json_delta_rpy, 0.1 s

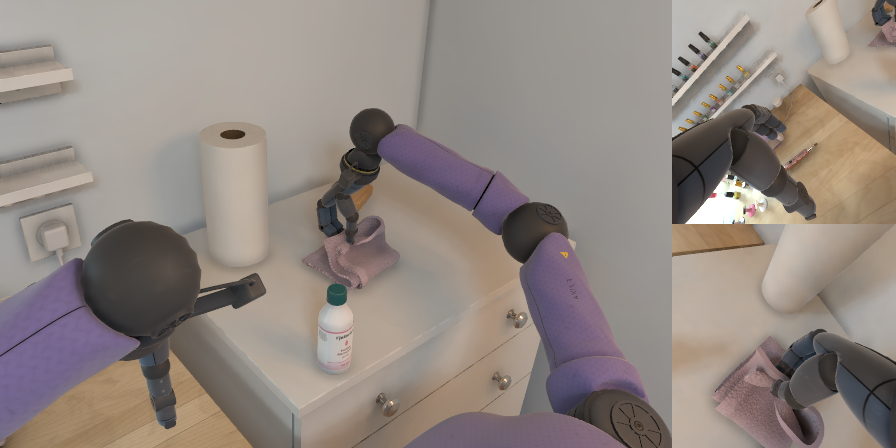R 712 -322 64, -35 -8 -93, 91 19 -35, 1, tips 17 32 105, 26 49 106, 7 49 106. L 457 150 224, 0 -1 -100, -100 0 0, 83, tips 17 11 104, 26 -92 107, 7 -92 107. Camera 54 277 628, 64 -56 -52, -64 -77 4

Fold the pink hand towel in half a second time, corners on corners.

{"right": {"position": {"x": 3.5, "y": 0.5, "z": -2.1}, "grip": 0.00}, "left": {"position": {"x": 0.0, "y": -0.1, "z": 0.0}}}
